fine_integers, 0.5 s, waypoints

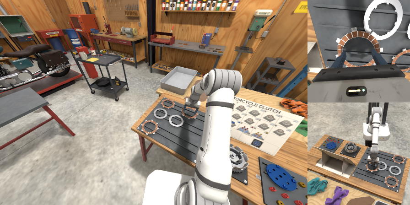R 649 -40 928, 0 0 -100, 23 97 0, 80. Base. Camera 6 164 1584, 73 12 -68, 17 -99 0
64910,-4037,92776,3661,31168,-48,7996,0,0,0

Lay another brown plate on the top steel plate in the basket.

54743,-9426,96851,4754,31070,-54,8307,6,0,1
